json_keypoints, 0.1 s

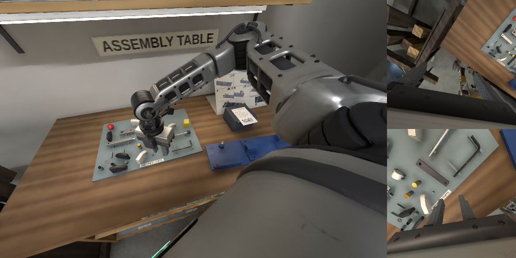R 384 -115 934, 0 0 -100, -81 -58 0, 34. L 436 363 1250, 0 0 -100, 0 -100 0, 110. Base. Head -38 48. Camera 102 -49 1345, 53 -41 -74, -62 -79 0
{"right": {"points": [383.4, -114.9, 1054.0, 405.5, -99.7, 934.0, 361.8, -131.1, 934.0]}, "left": {"points": [436.4, 362.6, 1370.2, 436.3, 297.7, 1250.1, 436.3, 427.7, 1250.2]}, "base": [0.0, 0.0, 0.000], "head": [-0.665, 0.838]}

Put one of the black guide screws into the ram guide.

{"right": {"points": [411.1, -68.7, 1053.9, 430.5, -50.4, 933.8, 392.2, -88.2, 933.9]}, "left": {"points": [436.3, 362.5, 1370.7, 436.3, 297.5, 1250.7, 436.3, 427.5, 1250.7]}, "base": [0.0, 0.1, 0.000]}
